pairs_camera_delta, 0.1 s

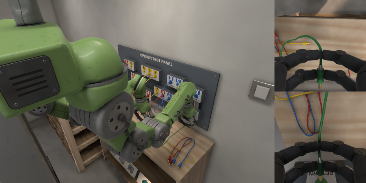R 293 188 977, 19 78 59, -64 -36 68, 0, tips 18 -7 132, 18 6 132, -18 10 129, -18 -12 129. L 43 163 949, 16 80 58, -66 -35 67, 0, tips 19 8 131, 18 -6 131, -18 -11 130, -18 12 129. Base. Camera 805, -6 -86 -51

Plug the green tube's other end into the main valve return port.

R: position x=+8 y=-4 z=+6 grip=+1 thumb thumb_x=+0 thumb_y=+11 thumb_z=-8 index index_x=+0 index_y=-17 index_z=-13 middle middle_x=+0 middle_y=-14 middle_z=-9 ring ring_x=+0 ring_y=+14 ring_z=-9 | L: position x=+0 y=+0 z=+0 rotation rx=+0.0 ry=+0.0 rz=+0.0 thumb thumb_x=+0 thumb_y=-11 thumb_z=-8 index index_x=+0 index_y=+17 index_z=-12 middle middle_x=+0 middle_y=+14 middle_z=-9 ring ring_x=+0 ring_y=-14 ring_z=-9 | base forward=+0 left=+0 turn_left=+0.0
